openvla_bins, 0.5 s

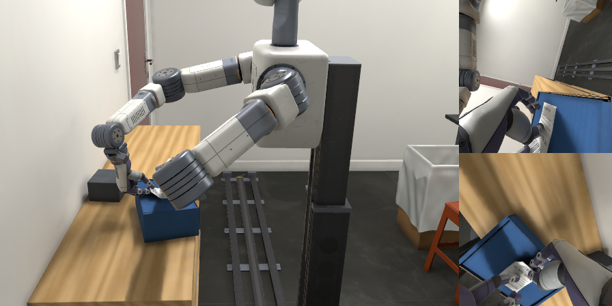R -251 112 1431, 74 34 58, -49 86 13, 0, tips 16 39 124, 24 50 126, 6 49 125, -10 42 56, -22 42 51. L -187 107 1458, -44 54 72, -41 59 -69, 27, tips 13 -28 124, 24 -70 125, 6 -70 125, -10 -40 66, -22 -39 60. Base. Camera 730, 1 -94 -35

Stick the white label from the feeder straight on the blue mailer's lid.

131 125 127 128 128 128 45 126 107 132 129 145 130 129 145 130 128 128 129 128 127 129 128 128 128 128 128 129 97 130 131 128 128 128 128 128 128 128 128 128 128 128 128 128 128 128 128
